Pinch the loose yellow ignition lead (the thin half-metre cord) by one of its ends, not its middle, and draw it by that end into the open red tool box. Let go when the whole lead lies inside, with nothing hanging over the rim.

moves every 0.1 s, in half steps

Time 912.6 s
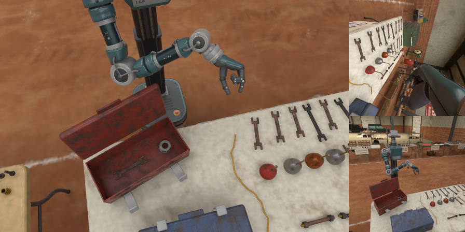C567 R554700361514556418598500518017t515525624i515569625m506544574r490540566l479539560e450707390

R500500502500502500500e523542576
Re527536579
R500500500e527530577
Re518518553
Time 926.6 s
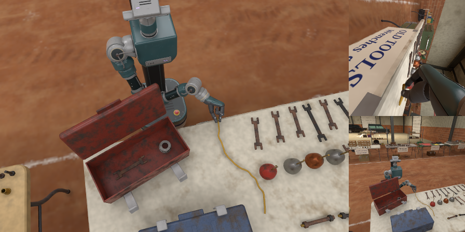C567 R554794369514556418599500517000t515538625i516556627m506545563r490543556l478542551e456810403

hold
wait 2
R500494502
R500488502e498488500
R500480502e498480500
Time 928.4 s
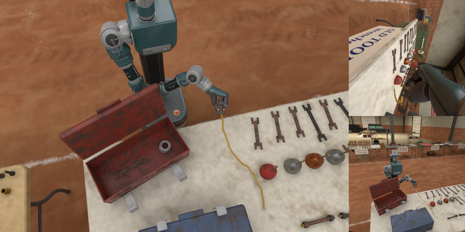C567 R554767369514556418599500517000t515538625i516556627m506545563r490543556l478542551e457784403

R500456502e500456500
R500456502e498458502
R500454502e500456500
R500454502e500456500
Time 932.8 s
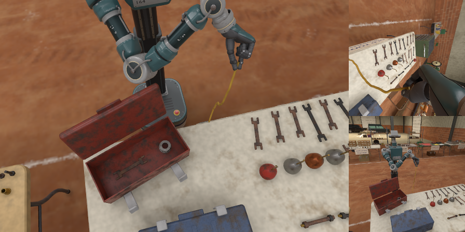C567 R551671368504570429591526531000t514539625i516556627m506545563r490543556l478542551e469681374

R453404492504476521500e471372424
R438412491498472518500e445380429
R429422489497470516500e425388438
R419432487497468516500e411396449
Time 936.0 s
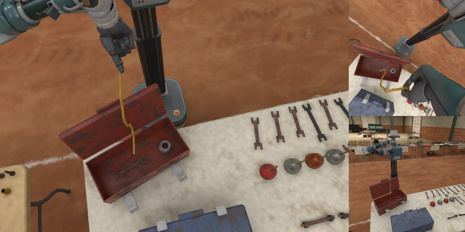C567 R461642348519575437494565576000t514539625i516556627m506545563r490543556l478542551e385619369

hold
hold
hold
hold
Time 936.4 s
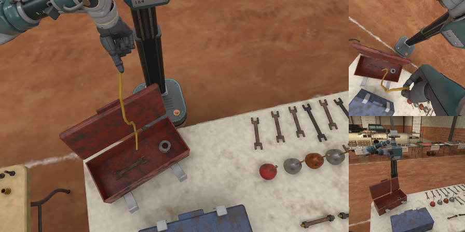C567 R461641348519575437494565576000t514539625i516556627m506545563r490543556l478542551e385619369

hold
hold
hold
hold
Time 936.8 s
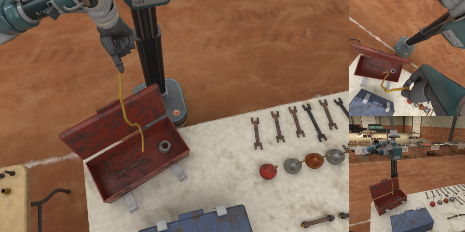C567 R461641348519575437494565576000t514539625i516556627m506545563r490543556l478542551e385619369

hold
hold
hold
hold
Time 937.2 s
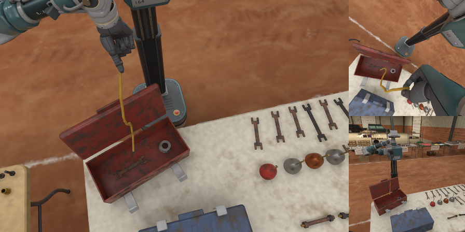C567 R461641348519575437494565576000t514539625i516556627m506545563r490543556l478542551e385619369

hold
hold
hold
hold
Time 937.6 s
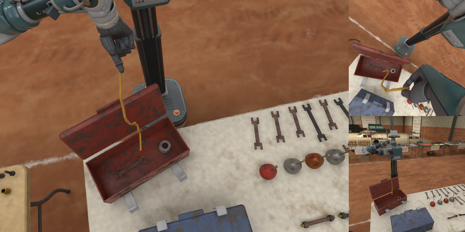C567 R461641348519575437494565576000t514539625i516556627m506545563r490543556l478542551e385619369

hold
hold
hold
hold
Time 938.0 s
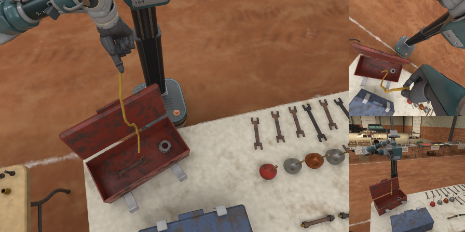C567 R461641348519575437494565576000t514539625i516556627m506545563r490543556l478542551e385619369

hold
hold
hold
hold
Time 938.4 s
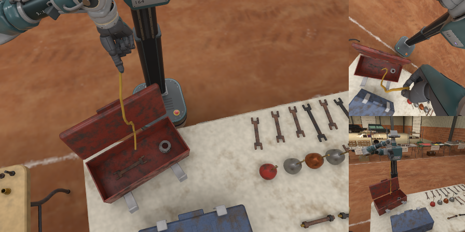C567 R461641348519575437494565576000t514539625i516556627m506545563r490543556l478542551e385619369

hold
hold
hold
hold
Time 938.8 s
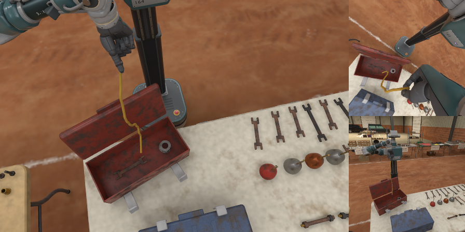C567 R461641348519575437494565576000t514539625i516556627m506545563r490543556l478542551e385619369

hold
hold
hold
hold
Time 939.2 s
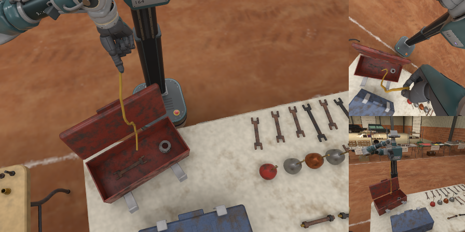C567 R461641348519575437494565576000t514539625i516556627m506545563r490543556l478542551e385619369

hold
hold
hold
hold
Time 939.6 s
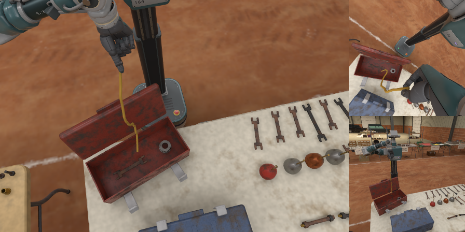C567 R461641348519575437494565576000t514539625i516556627m506545563r490543556l478542551e385619369

hold
hold
hold
hold
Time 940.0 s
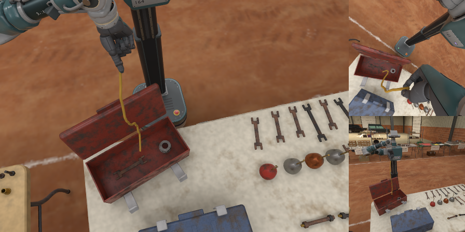C567 R461641348519575437494565576000t514539625i516556627m506545563r490543556l478542551e385619369

hold
hold
hold
hold
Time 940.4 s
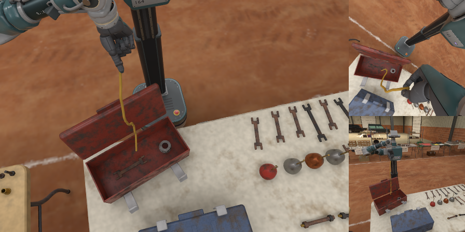C567 R461641348519575437494565576000t514539625i516556627m506545563r490543556l478542551e385619369

hold
hold
hold
hold
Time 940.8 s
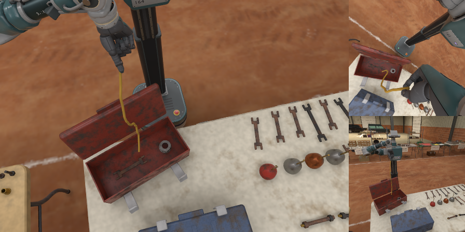C567 R461641348519575437494565576000t514539625i516556627m506545563r490543556l478542551e385619369

hold
hold
hold
hold
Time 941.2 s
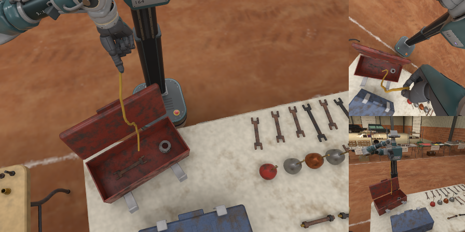C567 R461641348519575437494565576000t514539625i516556627m506545563r490543556l478542551e385619369

hold
hold
hold
hold
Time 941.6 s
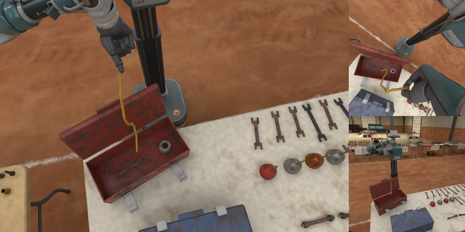C567 R461641348519575437494565576000t514539625i516556627m506545563r490543556l478542551e385619369

R520504500501500494500
R541512498502500488500
R564526495505498485500
R577538493506500483500
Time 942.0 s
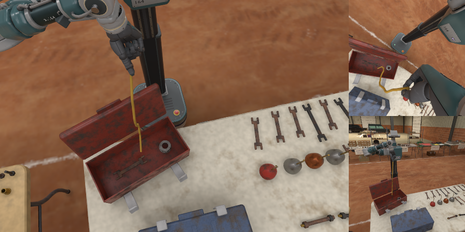C567 R470645347525575439499563578000t514539625i516556627m506545563r490543556l478542551e388621367

R579560492508502483500
R573580491507504485500e525540479
R559596490506506491500e520546482
R544604487505508495500e517548485
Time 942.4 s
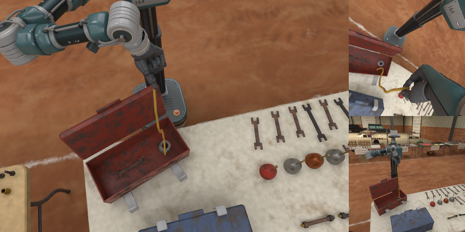C567 R484662345529576442506559580000t514539625i516556627m506545563r490543556l478542551e395628362

R526610483504512499500e510552490
R513612478505516503500e506552493
R499612473507520507500e505550495
R488608469506524509500
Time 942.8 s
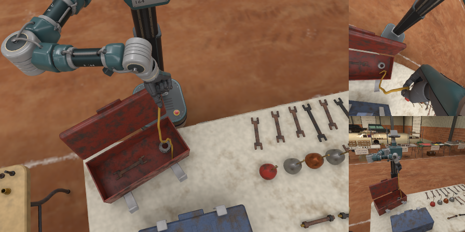C567 R485685339519579442514556582000t514539625i516556627m506545563r490543556l478542551e397638360

R478604461506526511500
R468598457508528512500
R463596452509530514500
R459594451509530514500e508532500
